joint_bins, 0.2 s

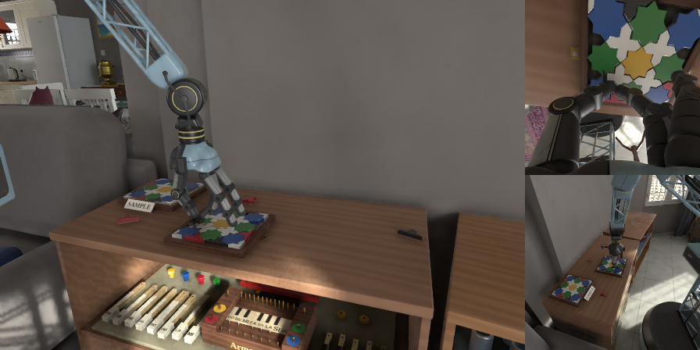R joints -2 52 -41 119 66 35 18, 534 -287 69, 0 0 -100, -25 -97 0, 6, tips 0 -15 176, 30 98 175, 0 14 179, -30 98 175. Torso joints 510. Base. Camera -278 -477 422, 95 4 -31, 3 -100 -4

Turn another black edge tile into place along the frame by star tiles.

120 130 128 127 130 128 147 0 128 128 128 128 128 128 128 128 128 128 128 128 128 128 128 128
